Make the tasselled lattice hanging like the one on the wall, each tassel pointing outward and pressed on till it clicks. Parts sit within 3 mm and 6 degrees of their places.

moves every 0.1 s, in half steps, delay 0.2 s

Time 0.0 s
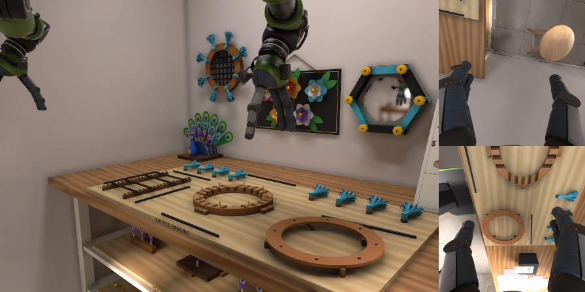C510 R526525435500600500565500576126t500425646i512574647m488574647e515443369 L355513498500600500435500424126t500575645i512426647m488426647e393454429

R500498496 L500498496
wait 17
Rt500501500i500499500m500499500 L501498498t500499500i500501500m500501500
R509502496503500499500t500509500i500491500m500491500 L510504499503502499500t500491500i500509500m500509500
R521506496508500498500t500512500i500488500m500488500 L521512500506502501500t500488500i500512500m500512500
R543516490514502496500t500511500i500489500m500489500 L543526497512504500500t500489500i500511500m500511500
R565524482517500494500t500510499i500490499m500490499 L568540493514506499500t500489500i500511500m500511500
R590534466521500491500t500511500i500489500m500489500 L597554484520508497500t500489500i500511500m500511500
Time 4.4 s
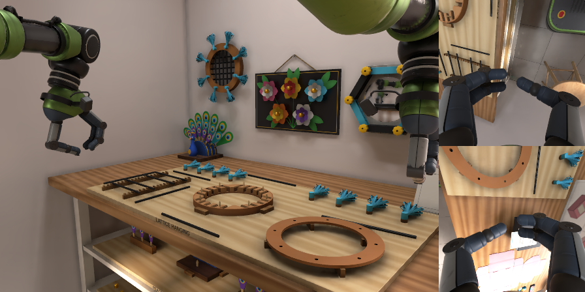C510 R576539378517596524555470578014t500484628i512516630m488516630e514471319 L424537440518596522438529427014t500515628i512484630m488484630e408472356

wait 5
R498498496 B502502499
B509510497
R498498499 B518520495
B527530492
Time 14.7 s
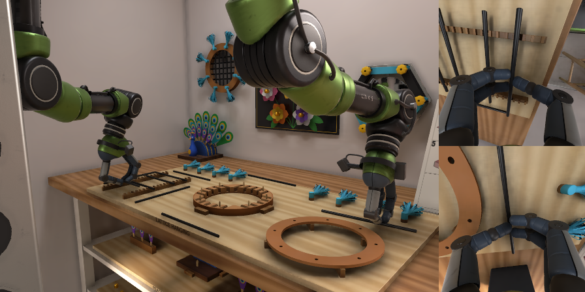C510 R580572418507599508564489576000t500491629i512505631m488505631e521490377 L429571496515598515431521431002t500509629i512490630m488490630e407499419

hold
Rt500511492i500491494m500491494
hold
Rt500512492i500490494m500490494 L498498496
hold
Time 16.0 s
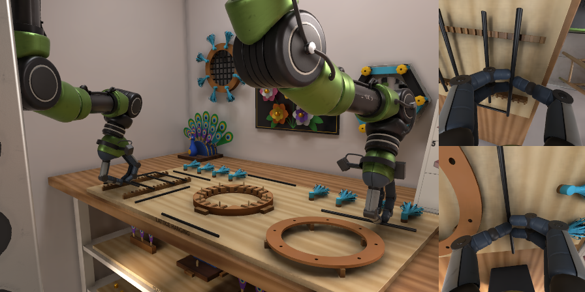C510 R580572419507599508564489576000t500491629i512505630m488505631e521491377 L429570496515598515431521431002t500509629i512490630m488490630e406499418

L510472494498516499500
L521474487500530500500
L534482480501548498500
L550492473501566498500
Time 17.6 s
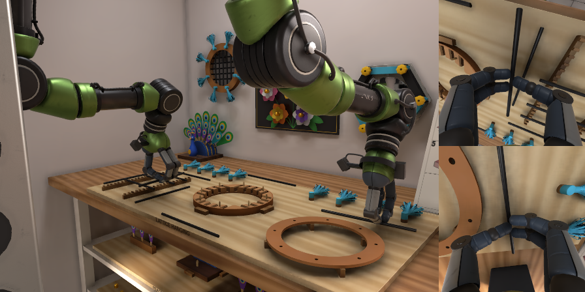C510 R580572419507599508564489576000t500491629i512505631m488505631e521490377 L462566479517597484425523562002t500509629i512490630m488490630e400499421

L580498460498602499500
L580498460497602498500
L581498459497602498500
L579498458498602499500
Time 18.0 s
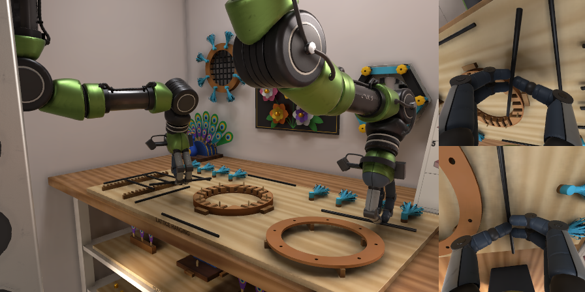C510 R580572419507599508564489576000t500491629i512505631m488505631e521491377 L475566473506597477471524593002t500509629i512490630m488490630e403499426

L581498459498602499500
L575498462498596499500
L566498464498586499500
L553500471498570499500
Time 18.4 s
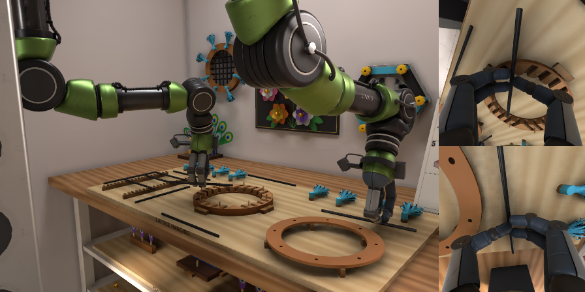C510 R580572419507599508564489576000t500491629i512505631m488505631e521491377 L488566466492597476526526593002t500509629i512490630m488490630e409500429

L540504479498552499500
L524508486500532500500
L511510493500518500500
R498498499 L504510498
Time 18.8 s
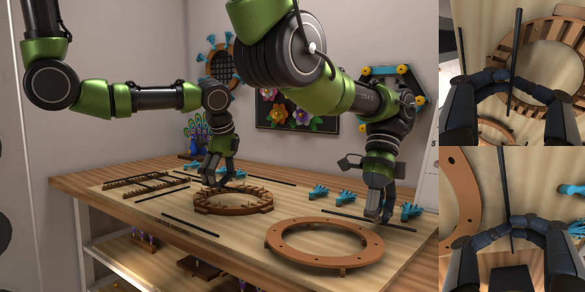C510 R580572418507599508564489576000t500491629i512505631m488505631e521491377 L498566461482596480562527573002t500509629i512490630m488490630e415500432

hold
L498504499499500497500
L498502499
hold
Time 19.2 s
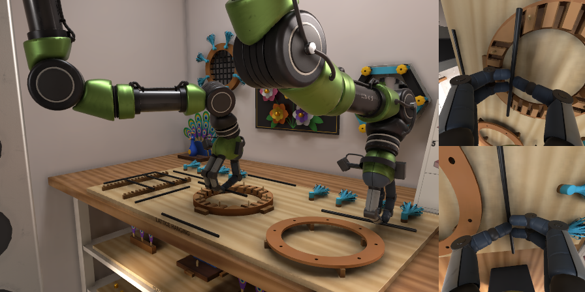C510 R580572418507599508564489576000t500491629i512505631m488505631e521491377 L499568461480596482568527568002t500509629i512490630m488490630e416499432

hold
L497508498
L498516496
L496524495
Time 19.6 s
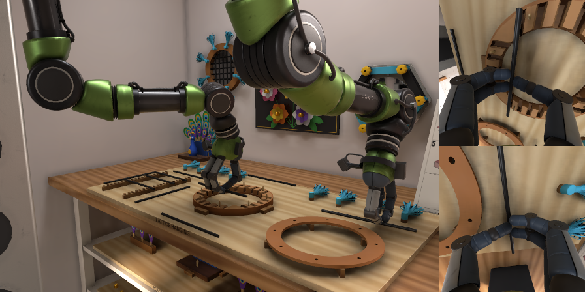C510 R580572418507599508564489576000t500491629i512505631m488505631e521491377 L499568461481596482568526568002t500509629i512490630m488490630e416500432

L496526495501498503500
L498526496
L499524497
L498520499500500500500
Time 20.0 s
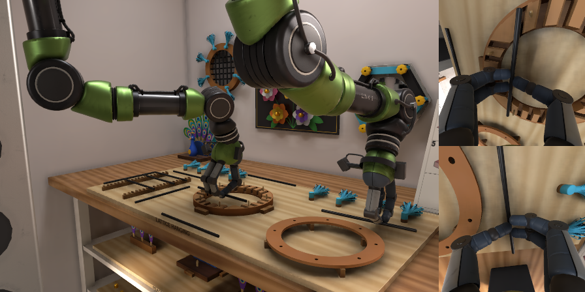C510 R580572418507599508564489576000t500491629i512505631m488505631e521491377 L499571460481596482568527569002t500509629i512490630m488490630e416500432

L498516499
hold
hold
hold
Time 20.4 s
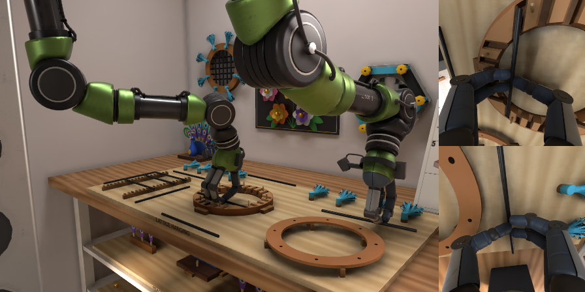C510 R580572418507599508564489576000t500491629i512505631m488505631e521491377 L499575460480596482567527569002t500509629i512490630m488490630e417499432

hold
Lt500498499i500502499m500502499
Lt500500499i500501500m500501500
R498492499505500496500 L497498501t500501500i500498500m500498500
R498484499509500492500 Lt500502500i500497500m500497500
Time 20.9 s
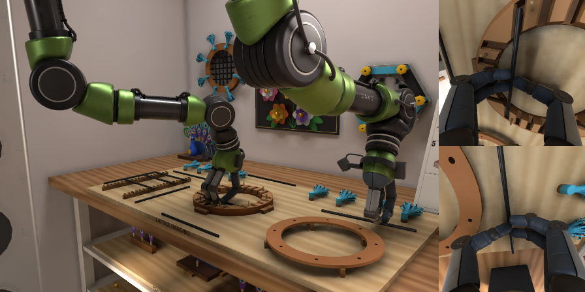C510 R580572418507599508564489576000t500491629i512505631m488505631e521491377 L499576460480596481567527569002t500510629i512490630m488490630e417499432

R497470498514500487500 L498496499t500504500i500496500m500496500
R494458499517500487500 L498494499t500507500i500495500m500495500
R483456506517500487500 L498488499t500505500
R469464514516500488500 L498480499t500503500
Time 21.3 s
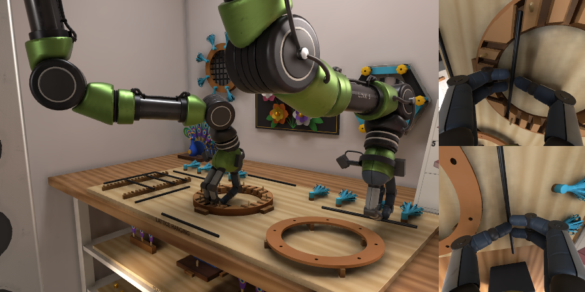C510 R580570419512598513563482576000t500491629i512505631m488505631e518492374 L499575460480596481567527569009t500513629i512487630m488487630e417499432

R450476531510502490500 L498464499
R430488546 L497452501500498500500
R410494562505504496500 L491452504500490500500
R393498571506504497500 L482462511500478500500
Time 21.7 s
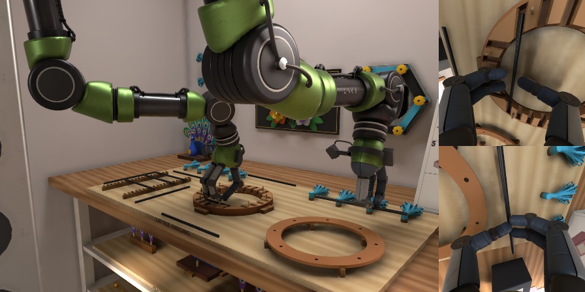C510 R575564422518596521562472574000t500491629i512505631m488505631e510496369 L499572460480596482567527569016t500517629i512484630m488484630e417499432

R382498578504504498500 L469476522500460500500
R378500580502504501500 L457486531500440500500
R377500582 L443494539500420500500
R378500580499504502500 L432498547500406500500
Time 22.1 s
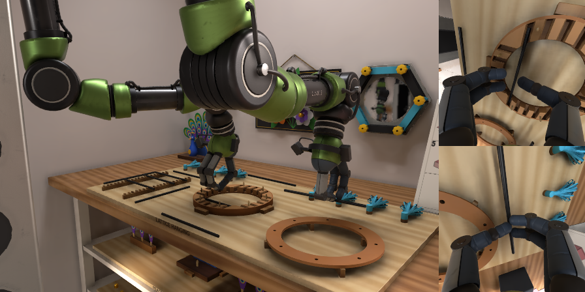C510 R558564433521595522563470572000t500491629i512505631m488505631e503497368 L496566462483596479557527578016t500517629i512484630m488484630e415500432

R378498580499504502500 L427500551500398500500
R378498580498504503500 L425500552502394501500
R380498581495504509500 L425498552502394501500
R384498579491504511500 L423500551502394501500
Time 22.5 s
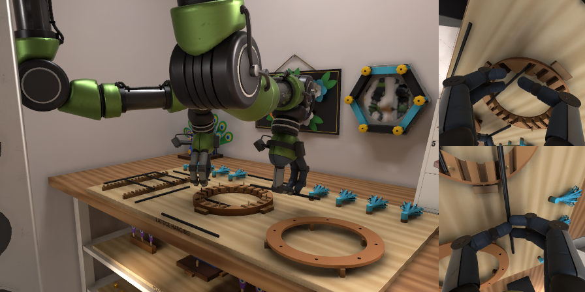C510 R539564447521596521565471570000t500491629i512505631m488505631e499497371 L486566469496596473511528595016t500517629i512484630m488484630e409500430

R397498572489502512500 L425498552502394501500
R410498562489502512500 L423500551502392501500
R432502547489502512500 L423500551502392501500
R452504532490502513500 L424498549502392501500
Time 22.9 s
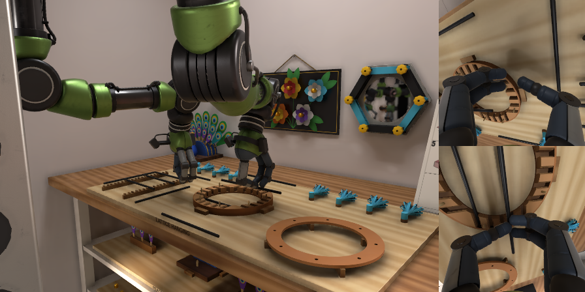C510 R521564459516597516567478570000t500491629i512505631m488505631e498495379 L474566478512596475456527585016t500517629i512484630m488484630e405500427

R472508516 L425498547500392500500
R487508506496500507500 L425498547499392502500
R495508502 L427500548499394502500
L427500548501394503500
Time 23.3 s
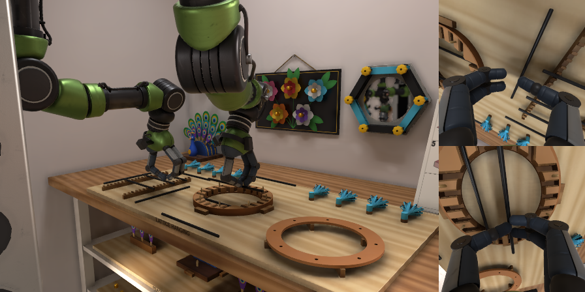C510 R513565464511599510569485571000t500491629i512505631m488505631e498492388 L462566486524596487415528545016t500517629i512484630m488484630e404499424

R499502497500500500500 L427500548501394503500
R501500498 L427498548501394503500
L429498547502396501500
L434498543502402501500
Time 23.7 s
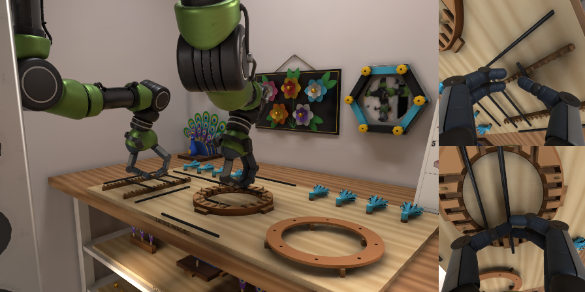C510 R512566465510599510569486571000t500491629i512505631m488505631e498491390 L450566495527596502404527489016t500517629i512484630m488484630e405499423

L444498535500418500500
L456498528499434502500
L471500518499456502500
L482502511499474502500
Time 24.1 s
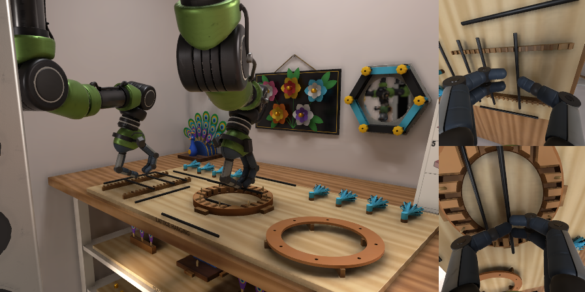C510 R513566465510599510569486571000t500491629i512505631m488505631e498491389 L440566502522596516423527442016t500517629i512484630m488484630e407499424

L491506504
L497508501
hold
hold
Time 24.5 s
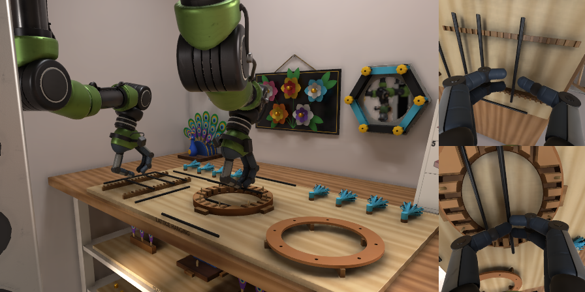C510 R513566465510599510569486571000t500491629i512505631m488505631e498491390 L437566504519597518432526431016t500517629i512484630m488484630e409500425

hold
L499500497
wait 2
R499508497 L501508498503500499500
R498518496497502501500 L504520498
R498526496496502502500 L504528498502502501500
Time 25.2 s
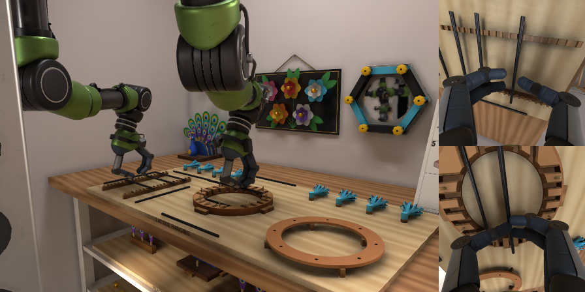C510 R513566465510599510569486571000t500491629i512505631m488505631e498491389 L437567504519597518433526431016t500517629i512484630m488484630e409500426

R498530499495504504500 L504530498
R500530500 L503526499
R501528498498502503500 L501524498
R499524497 L501518498
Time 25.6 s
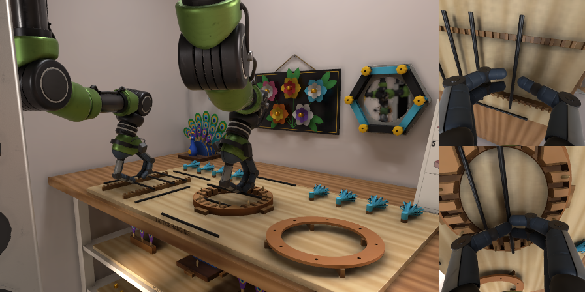C510 R512570464509599508570488570000t500491629i512505631m488505631e499491391 L438571504519596519432527432016t500517629i512484630m488484630e409500426

R499518497499500502500 L499512497
hold
hold
hold
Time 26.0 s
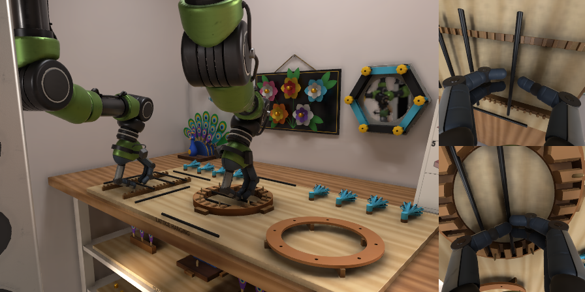C510 R512574465507600507571490570000t500491629i512505631m488505631e500489394 L438575504519596519432526432016t500517629i512484630m488484630e409500426

hold
Rt500513491i500490494m500490494 Lt500496500i500504500m500504500
Rt500505497i500497498m500496498 L498498499t500495500i500505500m500505500
R501496498t500499500i500501500m500501500 Lt500495500
Rt500498500i500502500m500502500 Lt500495500i500505500m500505500
